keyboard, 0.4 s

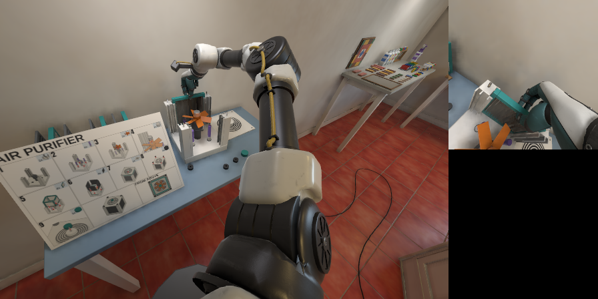R -125 390 725, -2 100 1, -56 -2 83, 10, tips 17 37 123, 23 63 125, 4 62 124, -10 40 66, -21 39 60. Base. Head -64 42. Camera 610, 6 70 71, 100 -9 0

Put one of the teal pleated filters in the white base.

> f20 x10
